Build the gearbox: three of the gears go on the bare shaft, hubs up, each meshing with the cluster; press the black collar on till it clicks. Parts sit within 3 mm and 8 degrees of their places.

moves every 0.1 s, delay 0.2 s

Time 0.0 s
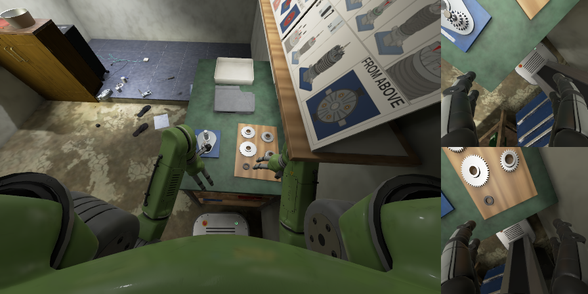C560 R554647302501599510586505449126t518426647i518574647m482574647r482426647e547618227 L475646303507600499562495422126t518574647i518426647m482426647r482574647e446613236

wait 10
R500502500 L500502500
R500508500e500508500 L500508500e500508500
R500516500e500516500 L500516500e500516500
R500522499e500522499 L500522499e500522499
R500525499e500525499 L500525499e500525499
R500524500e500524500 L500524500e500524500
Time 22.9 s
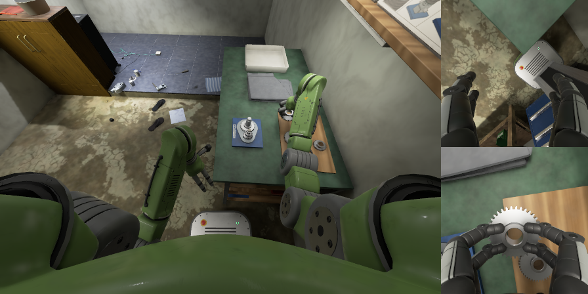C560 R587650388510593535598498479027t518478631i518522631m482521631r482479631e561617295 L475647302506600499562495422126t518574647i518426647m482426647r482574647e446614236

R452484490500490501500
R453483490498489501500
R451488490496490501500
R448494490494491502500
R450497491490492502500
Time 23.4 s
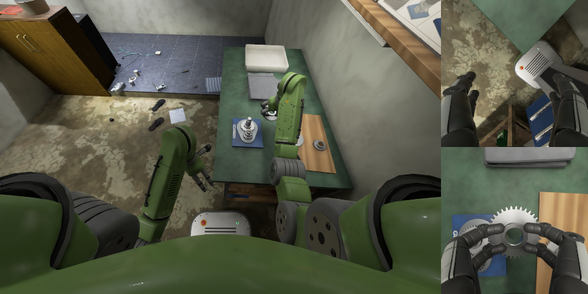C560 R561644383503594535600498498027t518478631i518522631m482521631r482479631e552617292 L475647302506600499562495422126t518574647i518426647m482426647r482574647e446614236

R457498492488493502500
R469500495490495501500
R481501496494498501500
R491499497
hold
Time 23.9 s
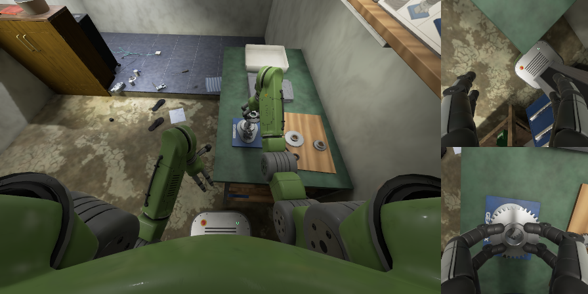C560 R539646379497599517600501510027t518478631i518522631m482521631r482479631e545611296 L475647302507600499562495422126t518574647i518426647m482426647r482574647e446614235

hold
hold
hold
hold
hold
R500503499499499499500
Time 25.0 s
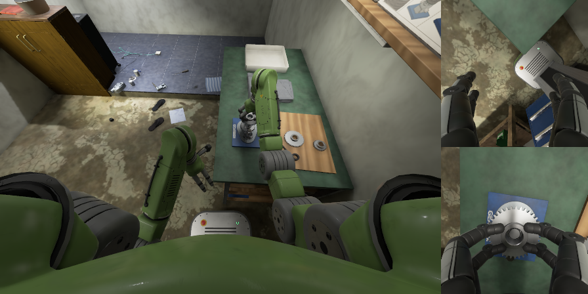C560 R538650379498599516599501511027t518478631i518522631m482521631r482479631e545613296 L475647302507600499562495422126t518574647i518426647m482426647r482574647e446614235

R500512498
R500515499
R500511500
R500509499
R500508499
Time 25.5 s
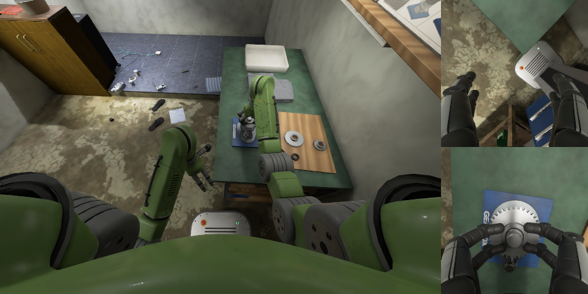C560 R538658379498599515599501511027t518478631i518522631m482521631r482479631e545616295 L475647302507600499562495422126t518574647i518426647m482426647r482574647e446614236

R500507499
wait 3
R499500499t500507497i500489495m500489495r500511495
R499499499t500499500i500499500m500499500r500501500
Ri500501500m500501500r500499500
R500497499t500498500i500502500m500502500r500498500
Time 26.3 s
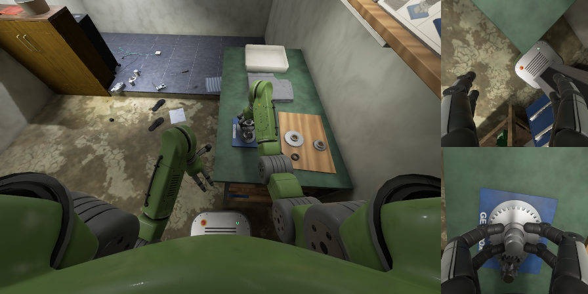C560 R538661379498599516599501511027t518478631i518522631m482521631r482479631e545618295 L475647302507600499562495422126t518574647i518426647m482426647r482574647e446614236

R500490499t500497500i500503500m500503500r500497500
R500483499t500496500i500503500m500503500r500497500
R501476499t500492501i500508500m500509500r500492500
R504472498t500494500i500507499
R514474495504502500500m500506499
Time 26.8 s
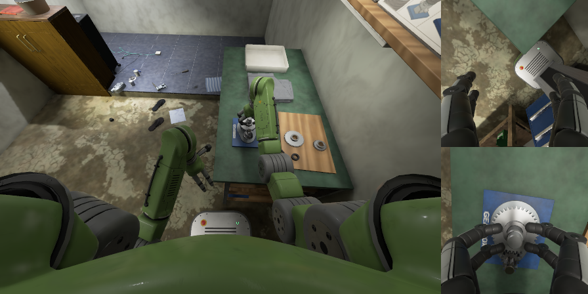C560 R538654379497599516599501511037t518473631i518526632m482525631r482474631e545615296 L475647302507600499562495422126t518574647i518426647m482426647r482574647e446614236

R526480491507504500500r500498499
R538487488508507500500e514513481
R546492486509510500500
R549497486507511500500
R548501487505511499500
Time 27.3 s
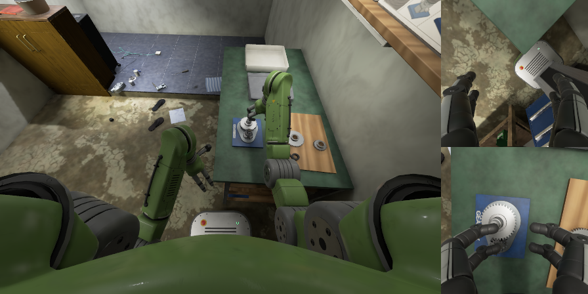C560 R557643374500595530600501498046t518469631i518531631m482531630r482469630e551618288 L475646302507600499562495422126t518574647i518426647m482426647r482574647e446613236

R545509487504512499500
R542516488504512499500
R544513487504512498500
R547507486503513498500
R548507486501512499500
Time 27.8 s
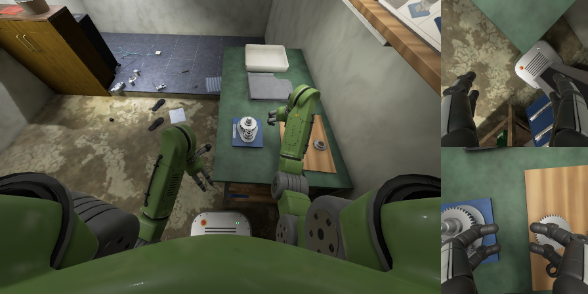C560 R582649367509593536597500476046t518469631i518531631m482531630r482469630e557624279 L475646302507600499562495422126t518574647i518426647m482426647r482574647e446613236

R546510487499511500500
R538517490498509500500
R528523492496507501500
R516522495496504501500
R506517498497502500500
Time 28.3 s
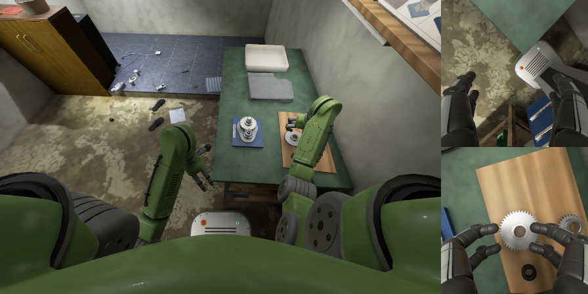C560 R602657362513594532592500461046t518469631i518531631m482531630r482469630e563626277 L475646303507600499562495422126t518574647i518426647m482426647r482574647e446613236

R501509499
R499502499500501500500
hold
hold
hold
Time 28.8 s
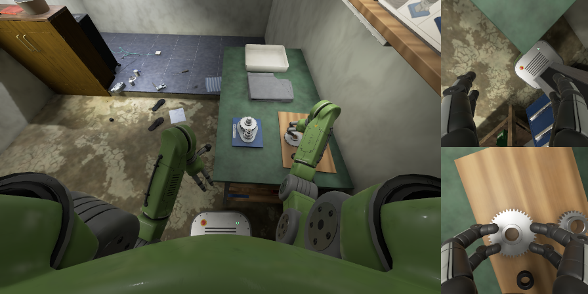C560 R604662362513595529591500458046t518469631i518531631m482531630r482469630e564626278 L475646302507600499562495422126t518574647i518426647m482426647r482574647e446613236

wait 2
R496503498496500501500t500499501i500499500m500499500
R493508498492499503500t500503499i500494498m500494498r500506498
R495514499490499505500t500501499i500498500m500498500r500502500
R498518499491500505500t500502499i500496499m500496499r500504499
R500516499494500503500t500501500i500501501m500501501r500499501
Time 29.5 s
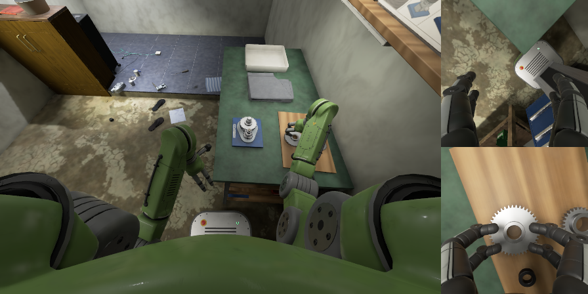C560 R602666361509598519591500459041t518470630i518528630m482528630r482473629e565624282 L475646303507600499562495422126t518574647i518426647m482426647r482574647e446613236

R500511499
R499505499
hold
R499501499r500499501
Rm500501501
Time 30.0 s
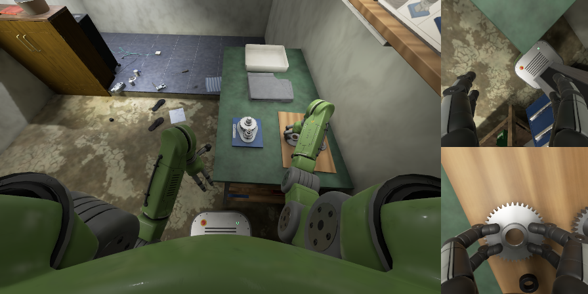C560 R602671361506599514591500459041t518471630i518528630m482528630r482472630e566624284 L475646302507600499562495422126t518574647i518426647m482426647r482574647e446613236

Rt500503500i500497500m500498501r500502501
Rt500505500i500495500m500496501r500504501
R500501499t500505500
Ri500495500m500496500r500504500
Rt500502500i500495500m500496500r500504500
Rt500502500i500495500m500496501r500504501
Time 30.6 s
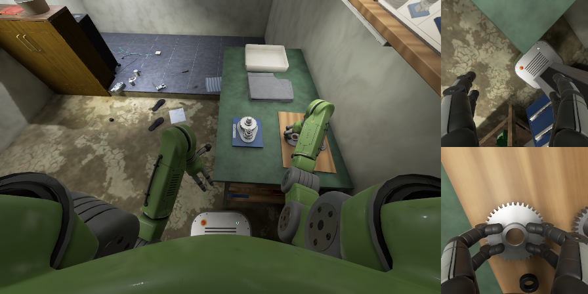C560 R602671361506599514591500459030t518476630i518523631m482524630r482477630e566623284 L475646303507600499562495422126t518574647i518426647m482426647r482574647e446613236

Rt500503500i500501500m500496501r500504501
Rt500503500i500501500m500496501r500499501
Rt500499500m500498500
Rt500503498i500491496m500493497r500507497
Rt500508495i500484492m500486493r500515493
Rt500512493i500479489m500480489r500520489
Rr500520490
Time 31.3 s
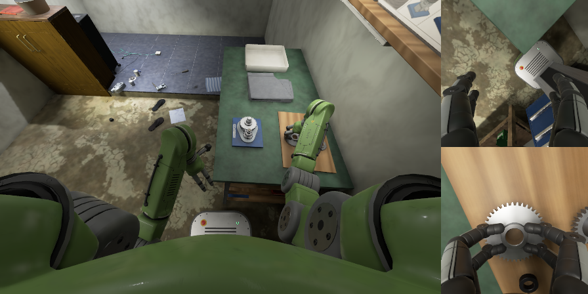C560 R602671361506599514591500459027t519478630i518522630m482521630r482478630e566623284 L475646303507600499562495422126t518574647i518426647m482426647r482574647e446613236

hold
Rt500512494
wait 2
R499491499
R498480499502500499500
R495465501507498496500
R489456500511496494500
R477456503511494495500t500513492i500481490r500521488
R466462507509492496500
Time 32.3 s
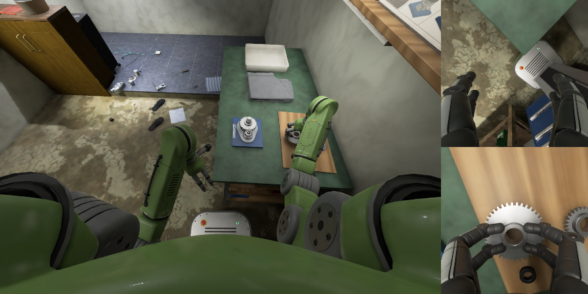C560 R599659361510597523592499462027t519478631i518521630m482520630r482478631e563623280 L475646302506600499562495422126t518574647i518426647m482426647r482574647e445613235

R458472511506491497500
R453481513504490499500
R452486514502489500500
R454487512501489500500
R455485511500490501500
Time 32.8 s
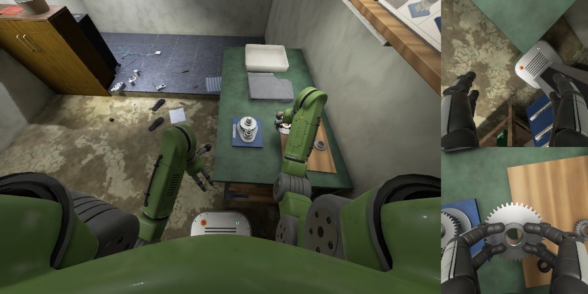C560 R577647368509594534598498479026t519479631i518521631m482520630r482478631e556623279 L475646302506600499562495422126t518574647i518426647m482426647r482574647e446613236

R456485511499490501500
R453490512496490501500
R451495513494491501500
R453498513491492502500
R459500511489494502500
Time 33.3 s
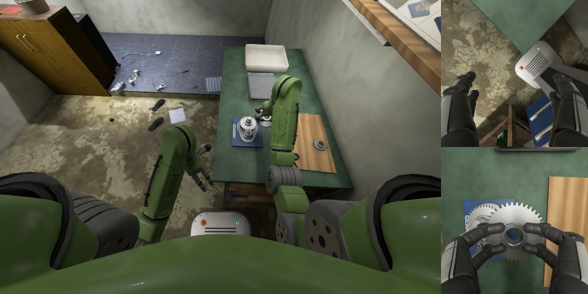C560 R549643376501596528600499499026t519479631i518521631m482520630r482478631e549617288 L475646302506600499562495422126t518574647i518426647m482426647r482574647e446613236

R471501508491496501500
R483501504494498501500
R493499500
hold
hold
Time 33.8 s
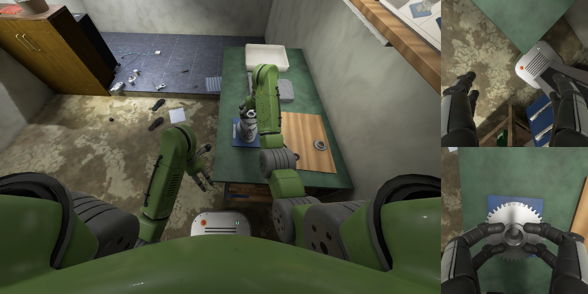C560 R538645379499599515600501504026t519479631i518521631m482520630r482478631e544610297 L475646302507600499562495422126t518574647i518426647m482426647r482574647e446613235

hold
Rm501482490
hold
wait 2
R500502498499499501500
R500506498
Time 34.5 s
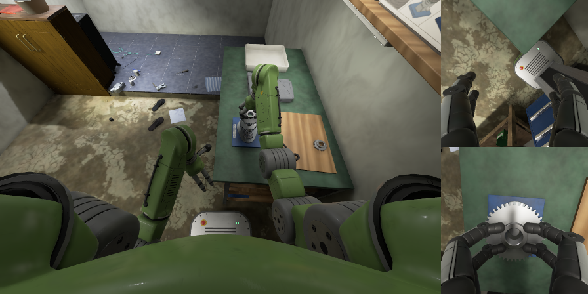C560 R538645379499599516600501504026t519479631i518521631m482520630r482478631e544610297 L475646302507600499562495422126t518574647i518426647m482426647r482574647e446613235

R501508499
R500507499
R500507498i501481490m501482490r501521487
R500507499
R500507499
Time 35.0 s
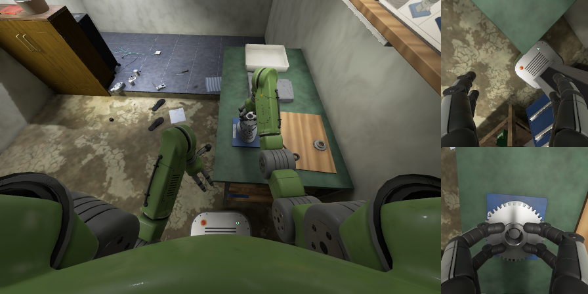C560 R538650379497599514600502504026t519479631i518521631m482520630r482478631e545612296 L475646302507600499562495422126t518574647i518426647m482426647r482574647e446613235

R500507499
R500506499
R500505499
hold
R500498499
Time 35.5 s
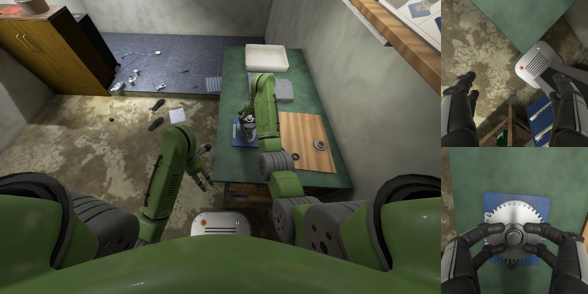C560 R538655379497599515600502504026t519479631i518521631m482520630r482478631e545615296 L475646302507600499562495422126t518574647i518426647m482426647r482574647e446613236

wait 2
R500499499t499506497i501490496m501490496r501512495
Rt500501500i500499500m500499500r500501500
R500498499t500499500i500501500m500501500r500499500
R500496499t500498500i500502500m500502500r500498500
R500491499t500497500i500503500m500503500r500497500
R501485498500500501500t500496500i500504500m500503500r500497500
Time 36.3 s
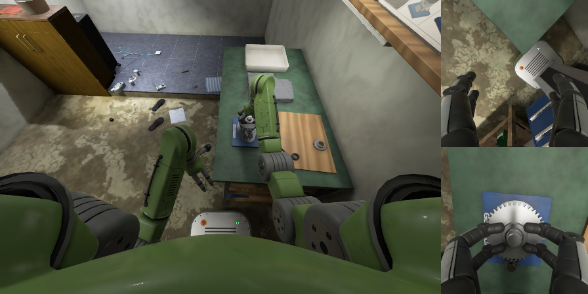C560 R538654379498599515600502505028t519478631i518522631m482521631r482477631e545615296 L475646302507600499562495422126t518574647i518426647m482426647r482574647e446613236

R505481494502501501500t500492500i500508500m500509500r500492500
R512479489504502500500
R524482480506504500500
R533487473508506500500t499499500
R539493469508508500500
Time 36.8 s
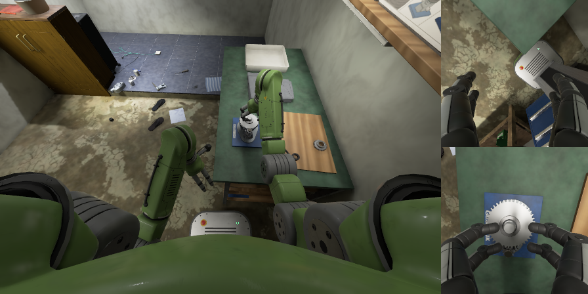C560 R544645374497598521600502501045t519469631i518530631m482530631r482469631e547615290 L475646302507600499562495422126t518574647i518426647m482426647r482574647e446613236

R541498468506510500500
R541505468504511499500
R540512469503512499500
R538517470503512498500
R538518470503512498500
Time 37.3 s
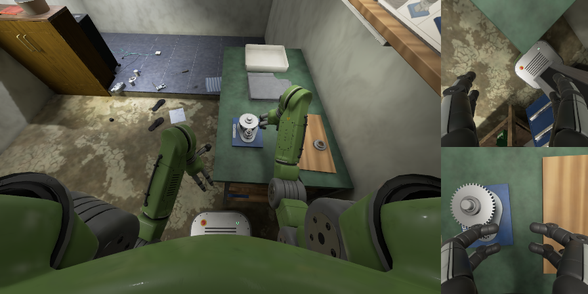C560 R566645358503594533599503483045t518469631i518531631m482531631r482469631e553624272 L475646303507600499562495422126t518574647i518426647m482426647r482574647e446613236

R539513469502512498500
R540507468501512499500
R540508468499511499500
R538512470498510499500
R531519476496508500500
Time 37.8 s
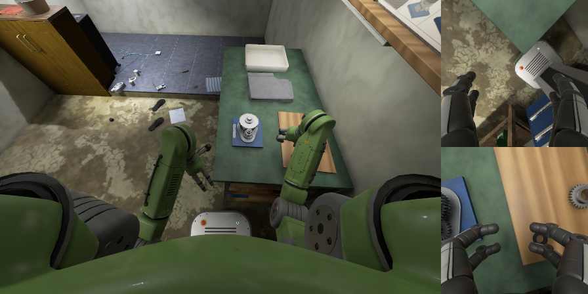C560 R587652342512593535593502462045t518469631i518531631m482531631r482469631e553629257 L475646303507600499562495422126t518574647i518426647m482426647r482574647e446613236

R523525483495506501500
R513524491495504501500
R505517496497502500500
R501509498
R499502499
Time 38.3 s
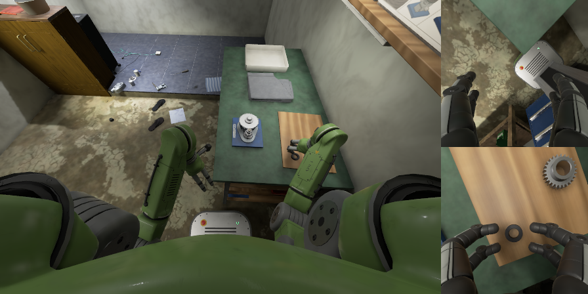C560 R598663334513595527588501453045t518469631i518531631m482531631r482469631e554631255 L475646303507600499562495422126t518574647i518426647m482426647r482574647e446613236

Re502505503
hold
hold
hold
hold
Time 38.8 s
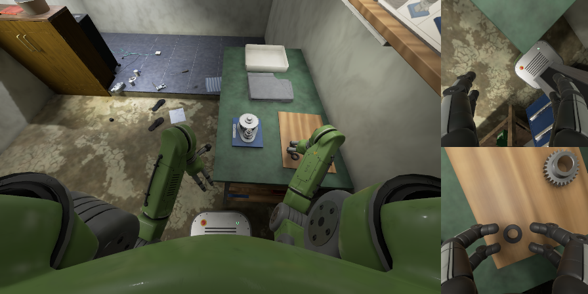C560 R598664334514595527588500453045t518469631i518531631m482531631r482469631e554632255 L475646303507600499562495422126t518574647i518426647m482426647r482574647e446613236

hold
R497504498496501502500t500503500i500495500m500495500r500504500
R494510497492501504500
R496515498490500505500t500504500
R499518500491500505500t500503499i500497499m500498499r500503499
R500516500494501503500t500506497i500491496m500492496r500509496
R500511499t500500499i500498499m500498499r500503499
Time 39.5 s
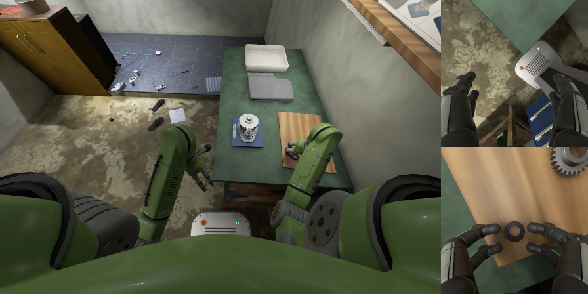C560 R597669333508598515588500453037t518473631i518526631m482526631r482472631e556631260 L475646303507600499562495422126t518574647i518426647m482426647r482574647e446613236

R499505499t500499501i500502501m500502501r500499501
Rm500504502
Ri500503501m500504502r500496502
Rr500496502
Rt500504500i500497500m500499502r500501502
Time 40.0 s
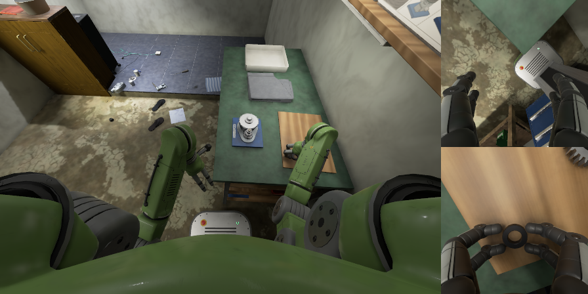C560 R596673333507599512588500452035t518474631i518526631m482524630r482476630e557631261 L475646303507600499562495422126t518574647i518426647m482426647r482574647e446613236

Rt500507500i500495500m500496501r500504501
Rt500506500i500495500
Ri500495500m500495500r500505500
Rt500497500i500495500m500495501r500505501
Ri500500499
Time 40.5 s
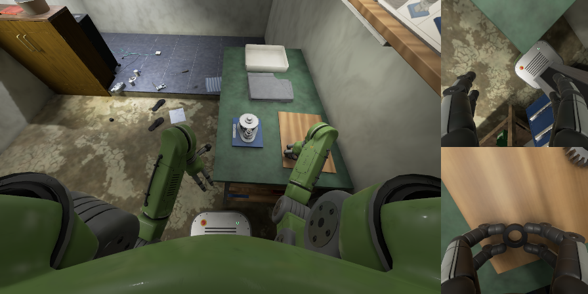C560 R596673333507599512588500452025t518480631i518521631m482521630r482480630e557631261 L475646303507600499562495422126t518574647i518426647m482426647r482574647e446613236

R500501499i500501500m500496501r500504501
Rt500503498i500495497m500497498r500504498
Rt500509496i500487494m500490494r500511494
Rt500513494i500480490m500483490r500517490
Rt500512494i500479489m500482489r500519489
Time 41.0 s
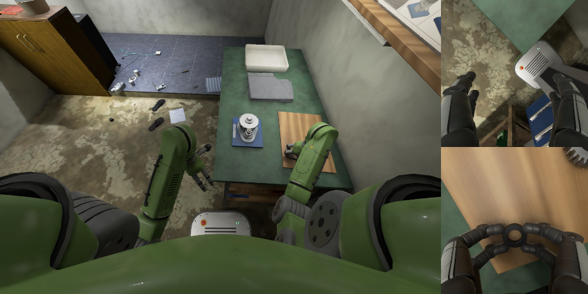C560 R597673333507599512588500452025t518479630i518520630m482517630r482482630e557631261 L475646303507600499562495422126t518574647i518426647m482426647r482574647e446613236

Rm500482490
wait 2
R500491499
R499480500501499500500
R494468504504497498500
R487461508507495496500
R476464515508492496500
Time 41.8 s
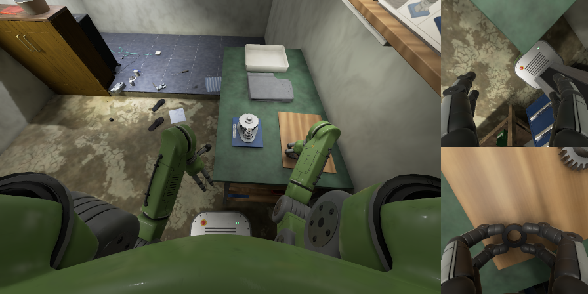C560 R596668333507599513588500453024t518479630i518520630m482517630r482482630e556629260 L475646303506600499562495422126t518574647i518426647m482426647r482574647e446613236

R467472523507490496500
R461482529506489497500
R459489532506488499500
R459490532506487500500
R459486531505486499500
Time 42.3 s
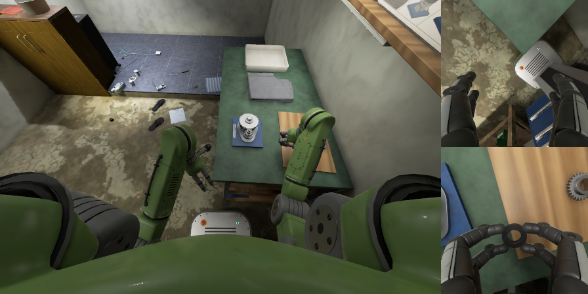C560 R580653346510596528595499468024t518479630i518520630m482517630r482482630e553628264 L475646303507600499562495422126t518574647i518426647m482426647r482574647e446613236

R459483530505486500500
R460483530504486501500
R459489531503487501500
R458496532501488501500
R460501531499490501500
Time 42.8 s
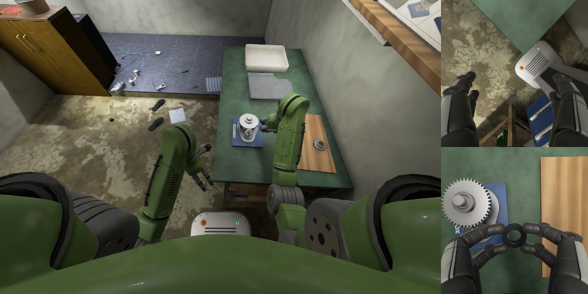C560 R558645364503593536600499494024t518479630i518520630m482517630r482482630e550624275 L475646303506600499562495422126t518574647i518426647m482426647r482574647e446613236

R464502529498492501500
R473503521498495501500
R484504512498498501500
R493503505
R498500501500499500500
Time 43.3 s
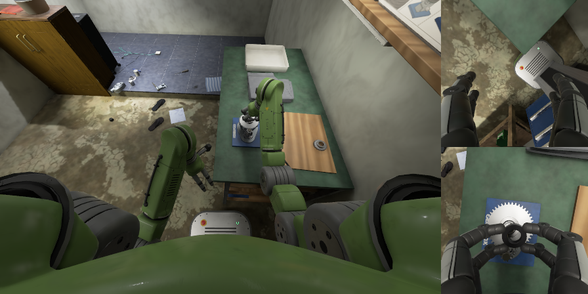C560 R539647378497595532600501508024t518479630i518520630m482517630r482482630e546619288 L475646302507600499562495422126t518574647i518426647m482426647r482574647e446613236

R500499499
hold
hold
hold
hold
hold
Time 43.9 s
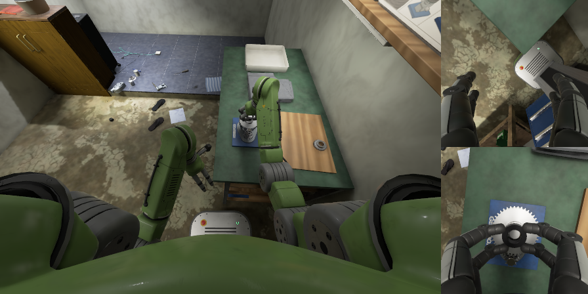C560 R538647379497595532600501509024t518479630i518520630m482517630r482482630e545619289 L475646302507600499562495422126t518574647i518426647m482426647r482574647e446613236

hold
R501500499497500500500
R501501499493500500500
R500501500491500499500
R500502500490500499500
R500502500491500499500
R500501499494500499500
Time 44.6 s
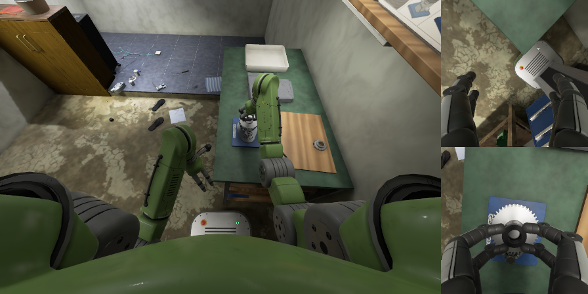C560 R538648379497598522600501509024t518479630i518520630m482517630r482482630e545614294 L475646302507600499562495422126t518574647i518426647m482426647r482574647e446613236

R500503499497500500500
R500505499499500500500
R500506499
R500506499t500513493i500479488m500483491r500518490
R500506499
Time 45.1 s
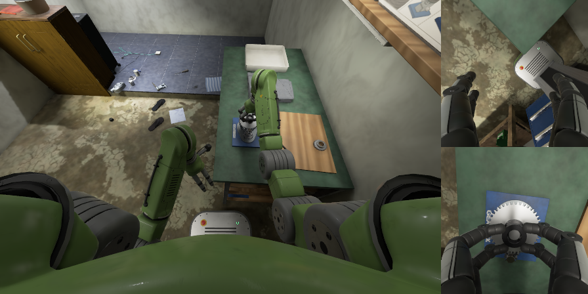C560 R538651379498599514600501509024t518479630i518520631m482517630r482482630e545612297 L475646302507600499562495422126t518574647i518426647m482426647r482574647e446613236

R500506499
R500507499
R500510499
R500513499
R500515499
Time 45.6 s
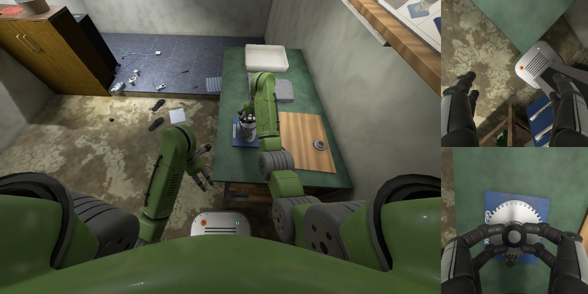C560 R538653380498599515600501509024t518479630i518520630m482517630r482482630e545614297 L475646303507600500562496422126t518574647i518426647m482426647r482574647e446613237

R500518499
R500519499
R500519499
hold
R500519499
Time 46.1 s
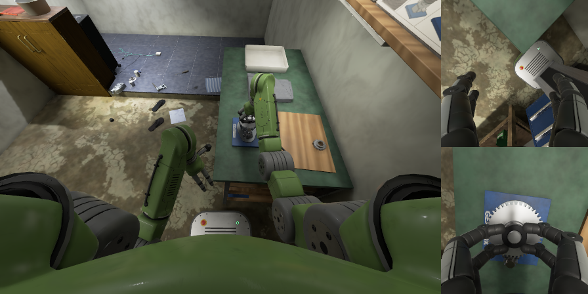C560 R538653381498599516600501509025t518479630i518520630m482517629r482482629e545614298 L475646303507600500562496422126t518574647i518426647m482426647r482574647e446613238

hold
R500518499
R500514499
R500508499
R500503499
R500499499
R500497499
R500496499i500480489m500483490r500519489
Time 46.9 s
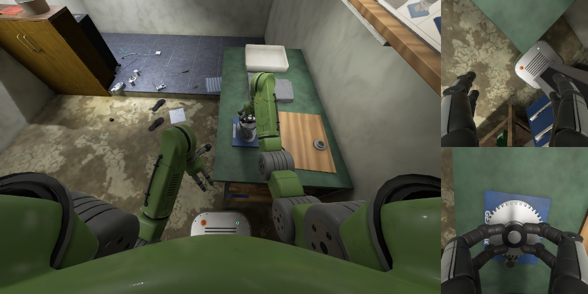C560 R538653379498599514600501509024t518479630i518520630m482517630r482482630e545613297 L475646303507600499562495422126t518574647i518426647m482426647r482574647e446613236

hold
R499496499
hold
Re499502504
hold
hold
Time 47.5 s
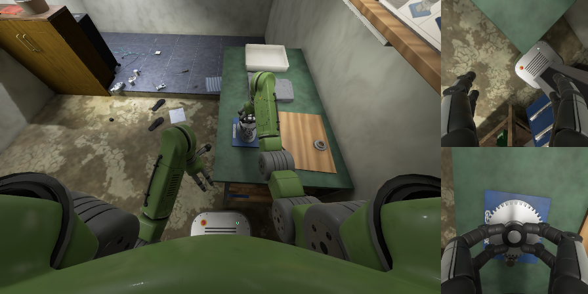C560 R538653378498599514600501509024t518479631i518520631m482517630r482483631e544614296 L475646302507600499562495422126t518574647i518426647m482426647r482574647e446613235

Rt500509495i500484492m500486492r500515492
R500497499t500503499i500494498m500495498r500505498
Rt500499500i500501500m500501500r500499500
R500495499t500498500
R500489499i500503500m500503500r500498500
R500484497500500500500t500497500i500503500m500503500r500497500
R501474491504501500500t500495500i500506500m500507500r500493500
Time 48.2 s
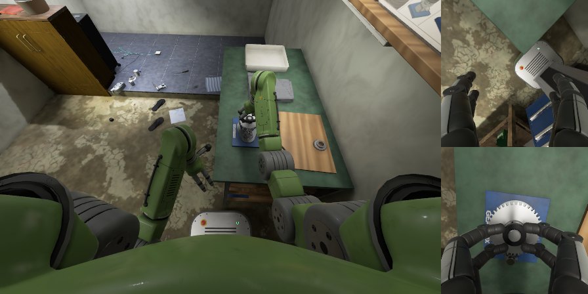C560 R538649379498599514600501509028t518477631i518521631m482519631r482481631e545613297 L475646302507600499562495422126t518574647i518426647m482426647r482574647e446613236

R501467485508501500500t500490501i500510500m500512500r500488500
R501466477511500501500t500493501i500508500m500510500
R502470473512500501500t500496500
R502479476508501500500t500500499
R501488483504501500500
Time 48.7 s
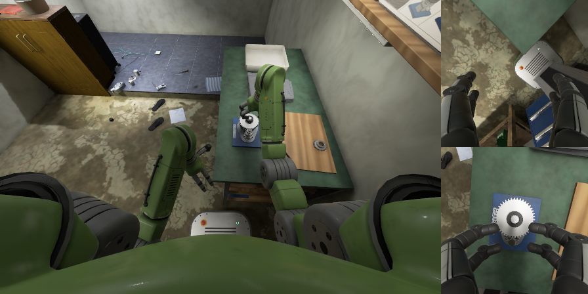C560 R539634371497595531600500508046t518468631i518530631m482530631r482470631e545614286 L475646302507600499562495422126t518574647i518426647m482426647r482574647e446613236

R501496492
hold
hold
hold
hold
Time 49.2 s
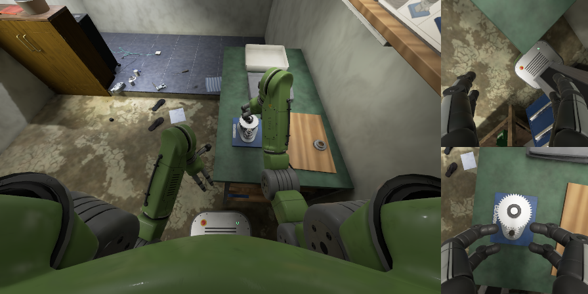C560 R539631367497594534600500507046t518469631i518531631m482531631r482469631e546615282 L475646302507600499562495422126t518574647i518426647m482426647r482574647e446613236

hold
hold
hold
hold
hold
